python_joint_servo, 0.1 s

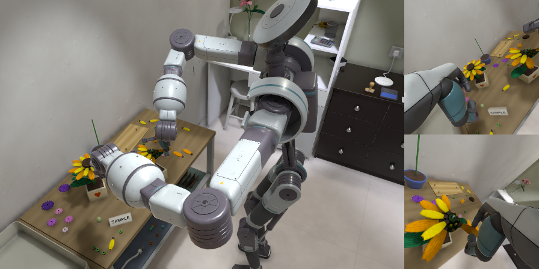R joints 107 1 -117 106 -97 102 -12, 499 99 200, -4 -5 -100, 44 -90 3, 9, tips 24 36 133, 26 78 136, 9 54 88. L joints 107 84 -104 112 88 -44 -3, 602 439 303, 0 0 -100, -87 49 0, 14, tips 24 -34 133, 26 -82 135, 9 -54 93. Torso joints 545. Base. Camera -27 1146 1271, 24 -73 -64, -95 -31 0
right.servo_j([1.868, 0.010, -2.036, 1.846, -1.698, 1.775, -0.211])
right.gripper.move(0.009)
right.move_thumb(0.024, 0.036, 0.133)
right.move_index(0.026, 0.078, 0.136)
right.move_middle(0.009, 0.054, 0.088)
left.servo_j([1.873, 1.468, -1.822, 1.946, 1.543, -0.771, -0.045])
left.gripper.move(0.014)
left.move_thumb(0.024, -0.034, 0.133)
left.move_index(0.026, -0.082, 0.135)
left.move_middle(0.009, -0.054, 0.093)
torso.move(0.545)
base.move(0.000, 0.000, 0.000)

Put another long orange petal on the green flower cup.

right.servo_j([1.865, 0.007, -2.044, 1.842, -1.701, 1.767, -0.210])
right.gripper.move(0.008)
right.move_thumb(0.024, 0.038, 0.133)
right.move_index(0.026, 0.077, 0.135)
right.move_middle(0.009, 0.054, 0.089)
left.servo_j([1.872, 1.467, -1.822, 1.946, 1.543, -0.771, -0.044])
